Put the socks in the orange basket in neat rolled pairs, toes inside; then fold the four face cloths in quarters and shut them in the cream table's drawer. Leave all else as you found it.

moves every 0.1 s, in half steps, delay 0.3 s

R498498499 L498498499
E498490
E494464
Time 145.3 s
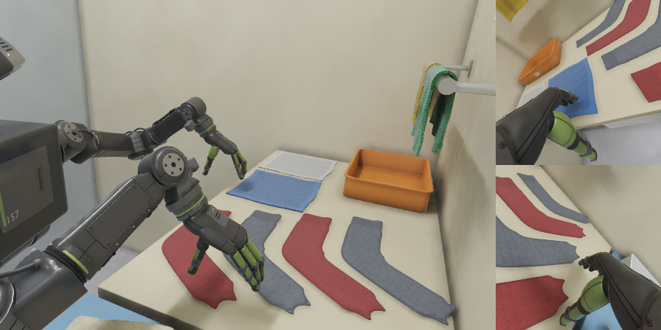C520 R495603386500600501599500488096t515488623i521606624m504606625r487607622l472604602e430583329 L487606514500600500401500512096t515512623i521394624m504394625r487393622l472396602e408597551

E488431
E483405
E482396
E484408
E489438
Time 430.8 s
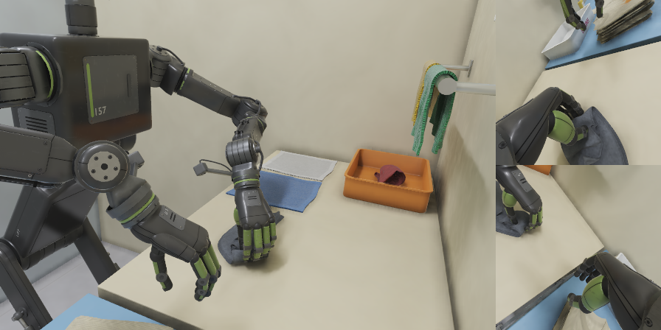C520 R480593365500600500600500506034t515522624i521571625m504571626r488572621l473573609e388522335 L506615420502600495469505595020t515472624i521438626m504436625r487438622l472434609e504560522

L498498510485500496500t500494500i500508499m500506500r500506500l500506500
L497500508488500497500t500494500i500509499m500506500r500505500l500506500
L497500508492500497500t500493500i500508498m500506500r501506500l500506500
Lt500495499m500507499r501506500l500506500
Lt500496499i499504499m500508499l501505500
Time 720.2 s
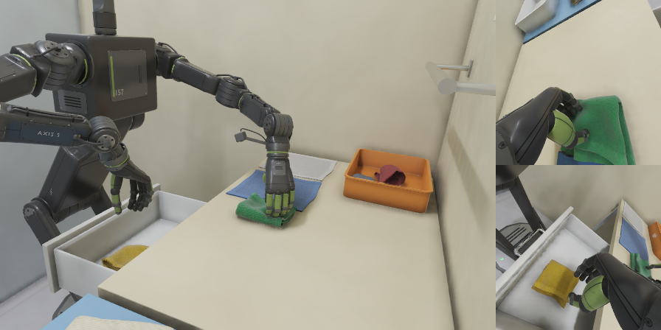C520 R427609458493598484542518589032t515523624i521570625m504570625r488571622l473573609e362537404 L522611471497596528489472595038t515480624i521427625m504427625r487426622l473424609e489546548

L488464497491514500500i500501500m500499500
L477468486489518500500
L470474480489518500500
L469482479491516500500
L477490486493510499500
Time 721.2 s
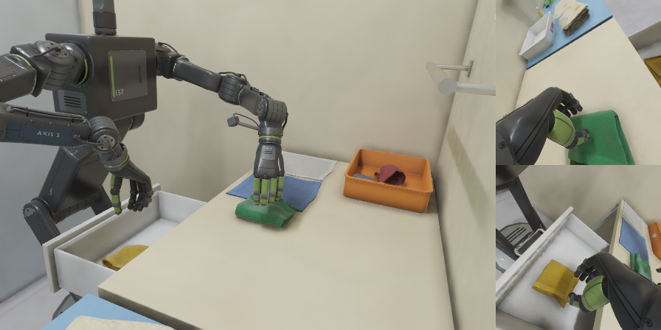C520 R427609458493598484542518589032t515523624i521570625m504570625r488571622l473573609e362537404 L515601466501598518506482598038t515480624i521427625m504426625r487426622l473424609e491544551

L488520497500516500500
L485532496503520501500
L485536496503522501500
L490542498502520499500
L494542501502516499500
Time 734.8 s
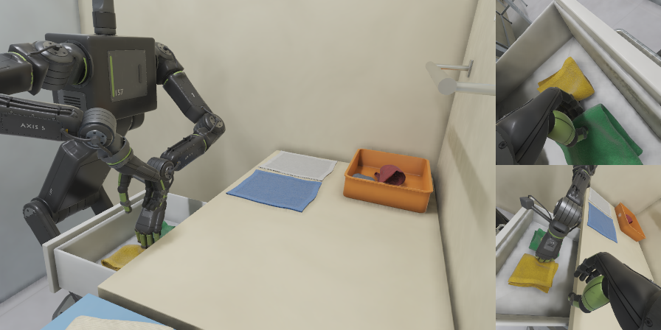C520 R440599441495600493566509575032t515523624i521570625m504570625r488571622l473573609e359533404 L438650484516591537536460584027t515474624i521432625m504432625r488432622l472430609e471579553

L500446500496500500500
L501436506493500503500
L503432512491500504500
L506434515491498504500
L508438518491498504500
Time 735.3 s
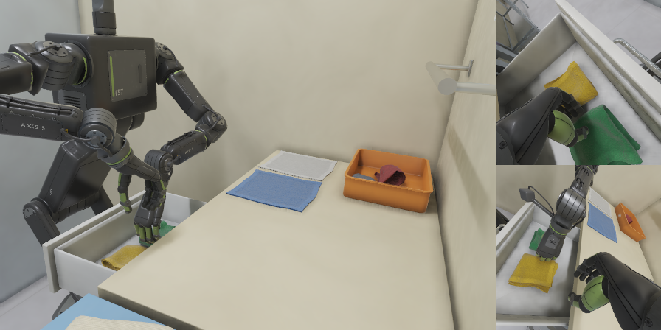C520 R440599441495600493566508575032t515523624i521570625m504570625r488571622l473573609e359533404 L437641484516592535537461585027t515474624i521432625m504433626r488432622l472430609e475576554

L512440523489496505500
L517440530489496505500
L522442536489496505500
L524444540491496504500
L526450541491496504500
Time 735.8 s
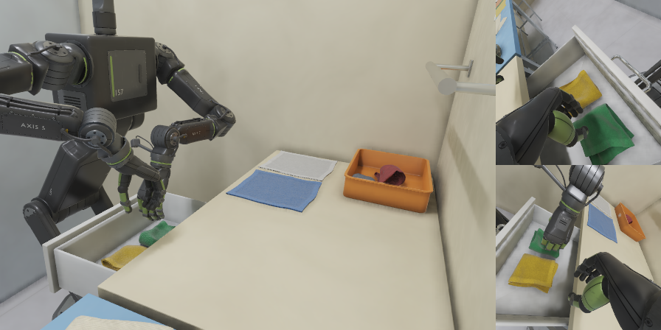C520 R440599441495600494566508575032t515523624i521570625m504570625r488571622l473573609e359533404 L440624488511596526536472589027t515474624i521432625m504433626r488432622l472430609e482572563

L526456541491496504500
L521468532493496503500
L512480523e512484528
L505490511
L502496504500500500500
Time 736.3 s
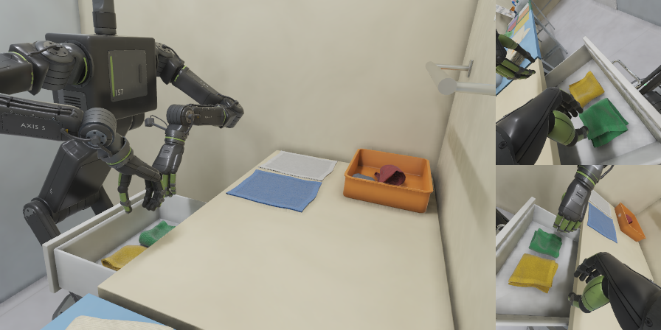C520 R440599441495600493566508575032t515523624i521570625m504570625r488571622l473573609e359533404 L446611497506598517533481592027t515474624i521432625m504433626r488432622l472430609e488567578

hold
hold
R504496505500502500500t500493500i500506500m500506500r500507500l500506500 L502496506500498500500t500506500i500494500m500494500r500493500l500493500
R509496507500504500500t500482500i500518500m500518500r500518500l500517500 L508492508498496501500i500493500m500493500
R520496506500508500500t500482500i500517500m500517500r500517500l500515500 L515486513496494500500t500505500
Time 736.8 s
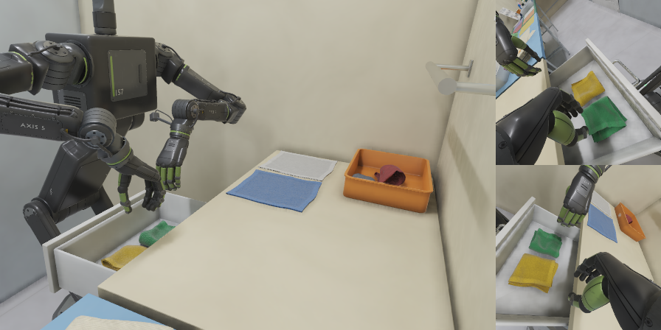C520 R440600441495600494566508575032t515523624i521570625m504570625r488571622l473573609e359533405 L448609499506598517533482593027t515474624i521432625m504433626r488432622l472430609e489566580

R530496509500512500500m500511500 L523482518494490501500
R541494515501516497500 L533476525492486501500
R551494517501520497500t500499500l500502500 L540472531490484502500
R559494520501524497500r500501500e550514496 L547472534488482503500
R565494524501526497500e556520498 L554474538488480503500
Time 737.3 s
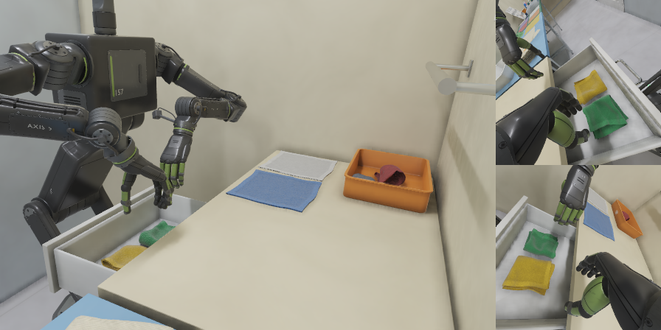C520 R446599442494600494571508570069t515505624i521588625m504589625r488589622l472590609e364536404 L452607502504599514527486595040t515480624i521425625m504426626r488425622l472424609e489564587

R567494528501528497500e559524500 L556478539492478501500
R564498531501528497500 L556484539496476500500
R562498532498528496500 L558486538498476501500
R561496535500528496500 L561488539498476501500
R562496536501528497500 L561490539497476499500
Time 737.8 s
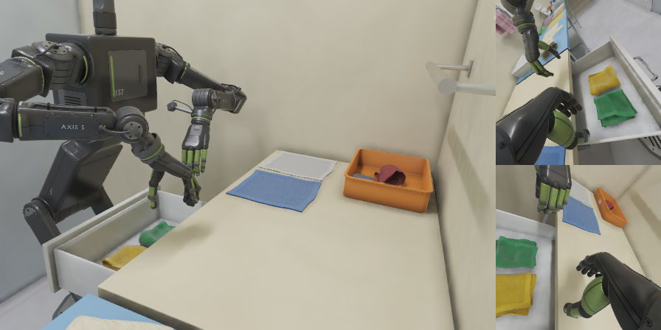C520 R463598448495600497585506552070t515504624i521589625m504589625r488590622l473590609e379541404 L466600510501600505509495599040t515480624i521425625m504426626r488425622l472424609e488559606

R561498541501528497500 L561490539497476499500
R559498544498526496500 L562490538497476499500
R557500547498526496500 L564492537497476499500
R559502551499528498500 L564492537497476499500
R560504552499528498500 L563492536497476499500
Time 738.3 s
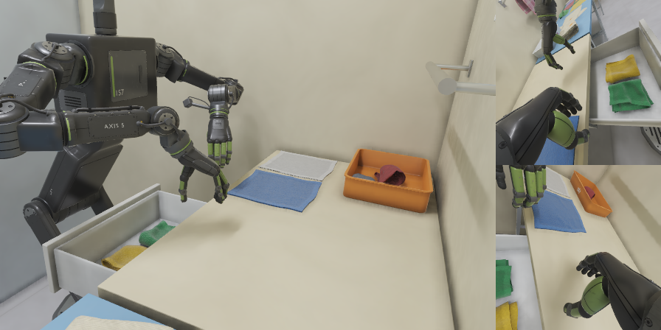C520 R478598457496600499595504531070t515504624i521589625m504589625r488590622l473590609e393547407 L480598519500600503489497599040t515480624i521425625m504426626r488425622l472424609e485555617

R559504555499528498500 L563492536498474501500
R557506556500528496500e575518552 L563492534498474501500
R555508557500526496500 L565492533496476502500
R553510557499526498500 L564492531497476503500
R552512558499528498500 L564492531497476503500
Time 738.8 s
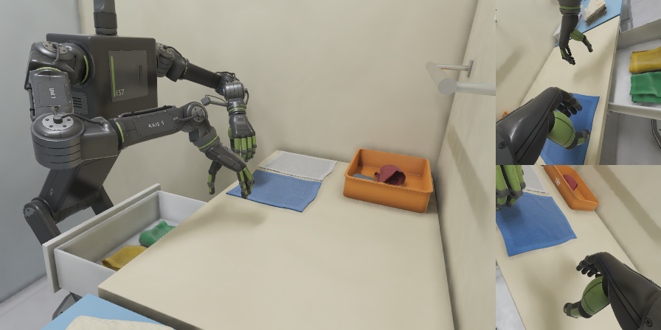C520 R496600472497600500600503503070t515504624i521589625m504589625r488590622l473590609e418555420 L500596530499600500464499593040t515480624i521425625m504426626r488425622l472424609e480549628

R552512558498528496500 L566492530497476503500
R546514556498526496500 L566494530497474503500
R543516553499524498500 L565492529497474503500e503490501
R535522546501520497500 L557492525499478503500e506490498
R530528539500516496500 L550494520499482503500
